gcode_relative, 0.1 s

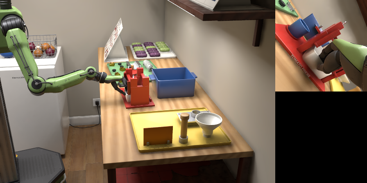R 599 -436 55, 41 -43 -80, 90 2 45, 0, tips 15 39 124, 24 54 125, 6 52 126, -10 43 56. Base. Camera 76 -1939 763, 34 85 -40, 93 -37 -1

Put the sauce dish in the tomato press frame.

G91 G1 X-0.2 Y-0.4 Z0.0
M100 (middle) 0.2 -0.9 -0.5
